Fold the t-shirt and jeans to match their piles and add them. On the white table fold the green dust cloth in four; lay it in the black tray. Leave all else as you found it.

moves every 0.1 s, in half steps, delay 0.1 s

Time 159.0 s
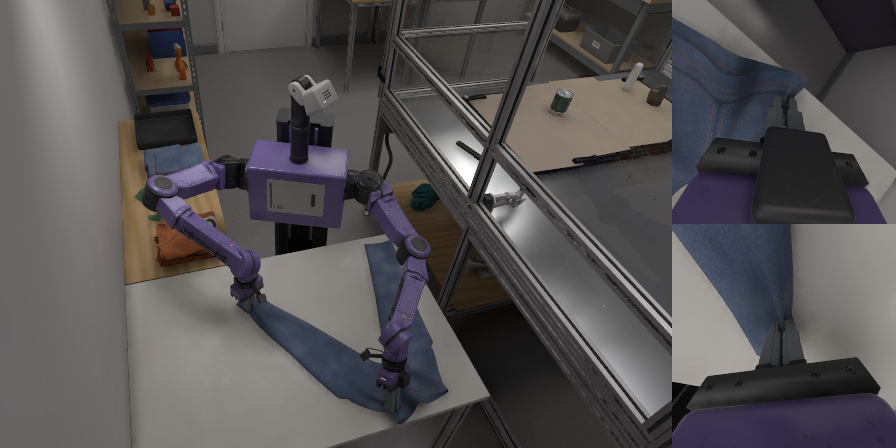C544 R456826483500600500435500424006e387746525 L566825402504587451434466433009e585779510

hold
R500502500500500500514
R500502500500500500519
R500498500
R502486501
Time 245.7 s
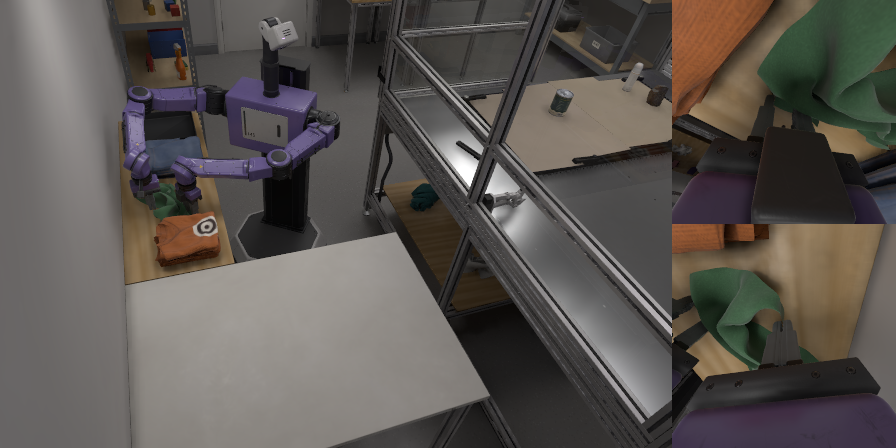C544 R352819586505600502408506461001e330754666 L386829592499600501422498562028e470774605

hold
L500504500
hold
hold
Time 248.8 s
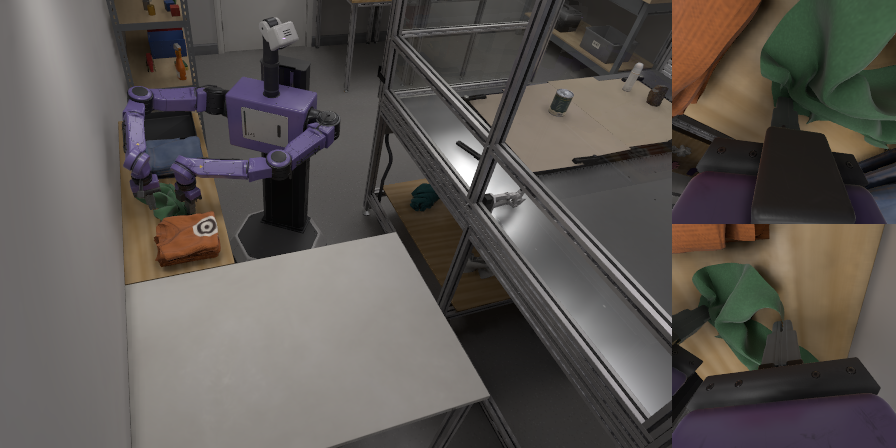C544 R352819586505600502408506461001e330754666 L385829593498600501422498563000e469775606

R496462502499484502500 L500478500
R496452505498480503500 L500470500500500500511
R496444505498478503500 L503470500
R496440505498476503500 L503474500500500500521
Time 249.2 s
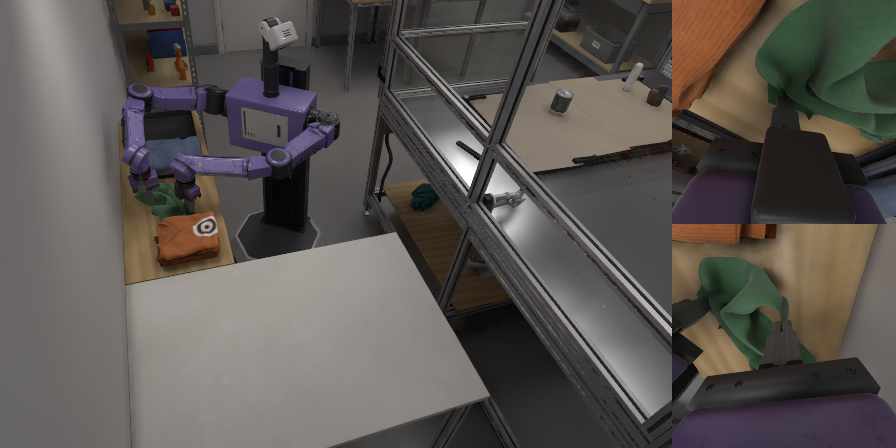C544 R351811587504600502413504451001e330751667 L385825593498600501422498563011e469773606

R495438504498476503500 L503480500
R495438506499474504500 L503482500500500500510
R496440505499476504500 L503482500e501496498
R496444505499476504500 L504480501500500500511e500494497
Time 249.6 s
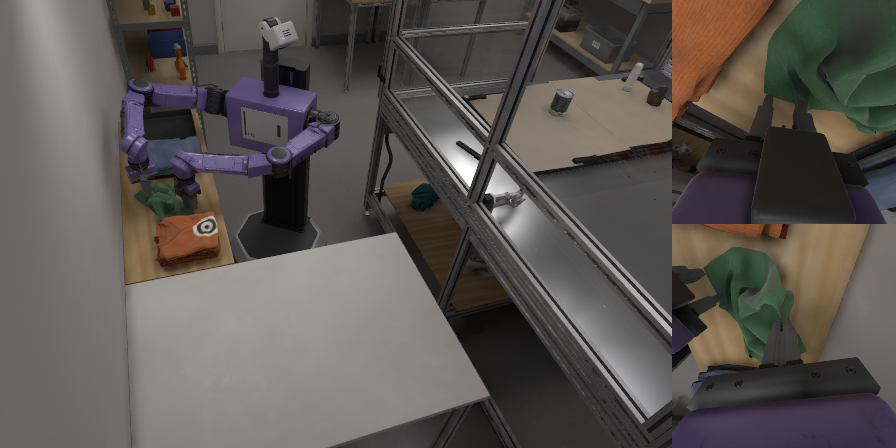C544 R351801587501600501421502439001e331746669 L386821593498600501422498563031e469771605

R496450502499480502500 L504480501e500494497
R496460502499484502500 L503482500e501494498
R498474503499490502500 L503488500
hold
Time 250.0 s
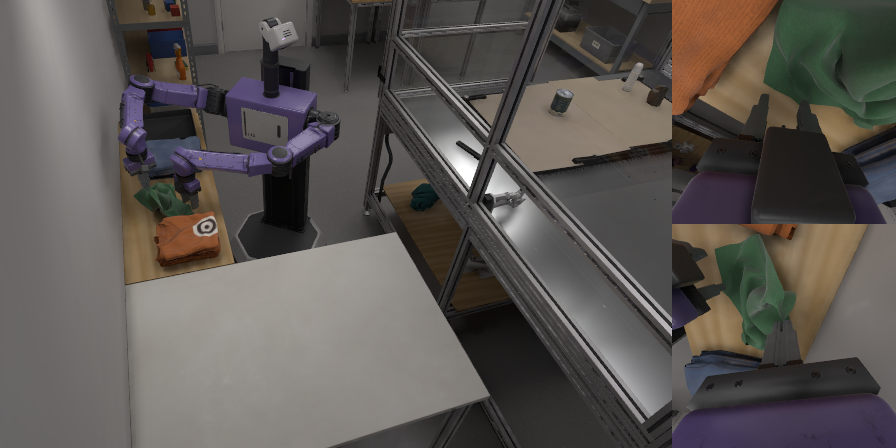C544 R350794588500600500428500431001e332743670 L386818593498600501422498563042e470770605

hold
hold
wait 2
L500508493500508500500
L501516486500518500500
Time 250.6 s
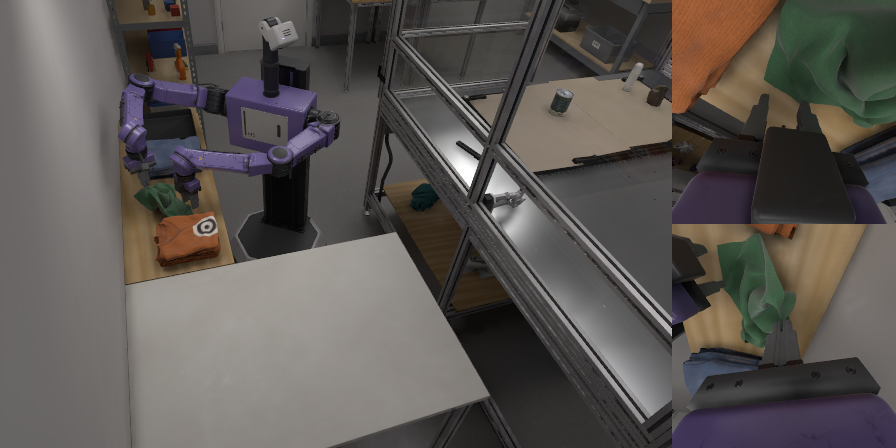C544 R350793588500600500428500431001e332743670 L386818593498600501422498563042e470770605

L501524478502526501500
L500526476502528501503
L500526476502528501500
L501526478500526500500
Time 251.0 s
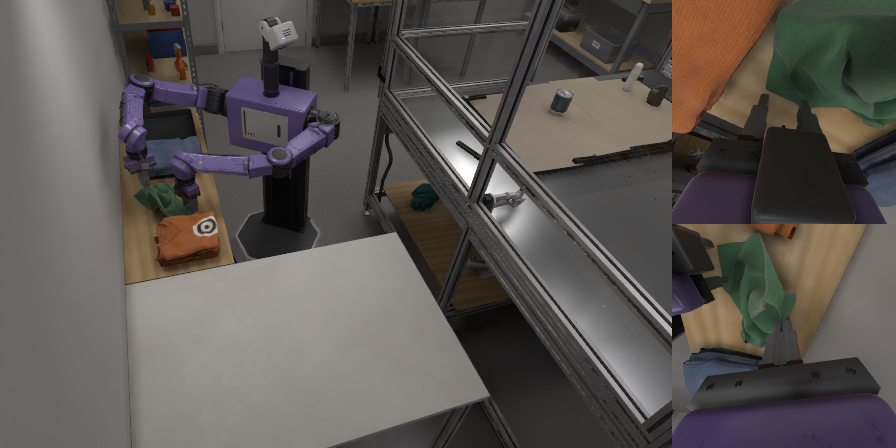C544 R350793588500600500428500431001e332743670 L386822589498600502432497573045e469772605

L501528486500518500500
L500528493
L500526497e502520504
L500520500
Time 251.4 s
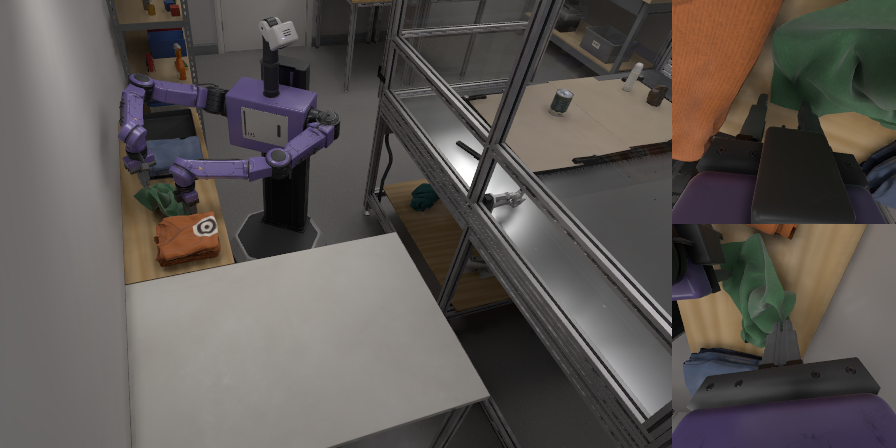C544 R350793588500600500428500431001e332743670 L386826587498600503439497579045e469774606

L500514500
L500508500
hold
hold
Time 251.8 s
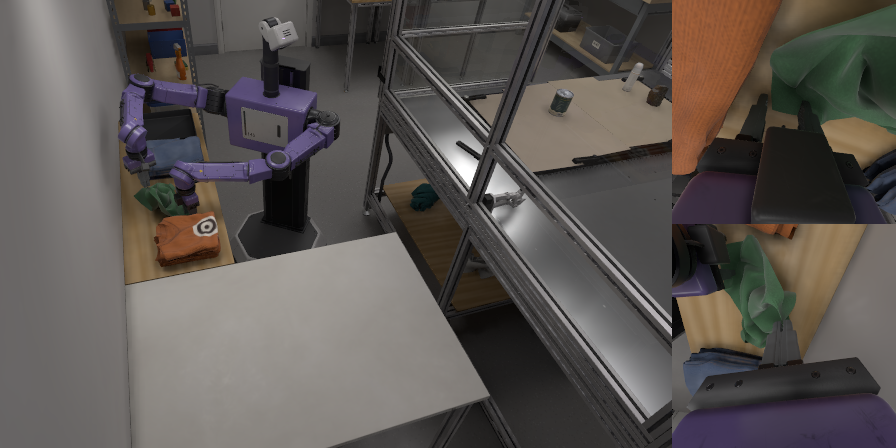C544 R350793588500600500428500431001e332743670 L386829587498600503440497580045e468776607

hold
L500502500500500500494
L499502502
L498502503500500500492
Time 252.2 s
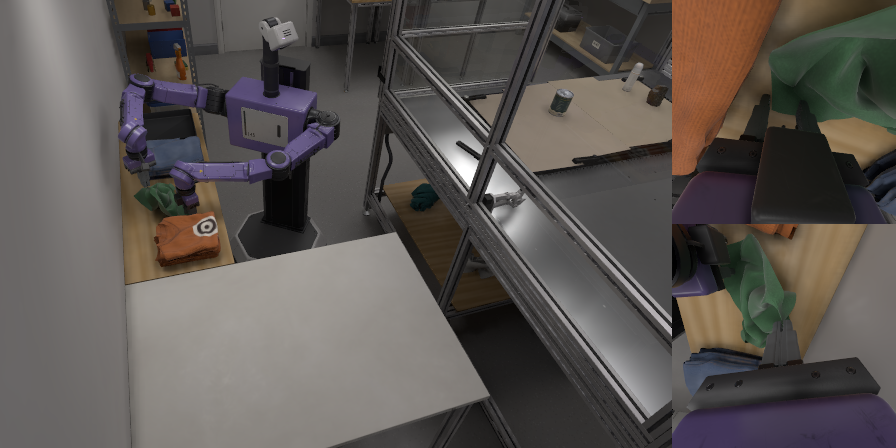C544 R350793588500600500428500431001e332743670 L386829587498600503440497580039e468776607

hold
L498502503500500500496
L496502505
L496504505500500500494
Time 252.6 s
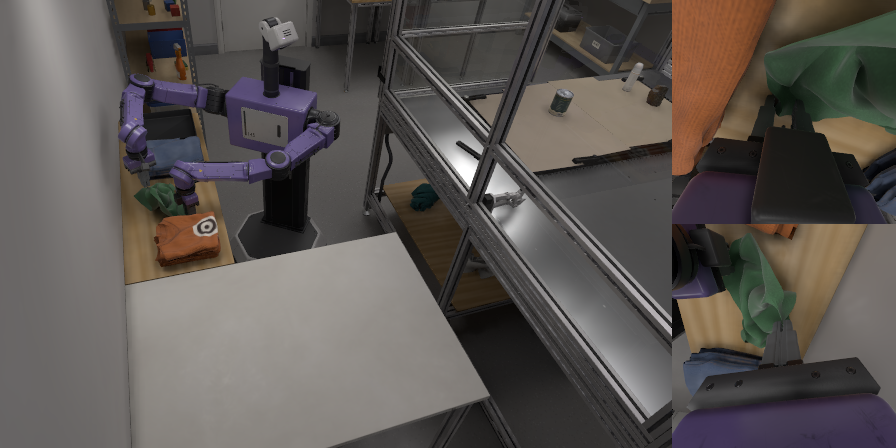C544 R350793588500600500428500431001e332743670 L386829587498600503440497580027e468776607

L495504506
L498504506
hold
hold
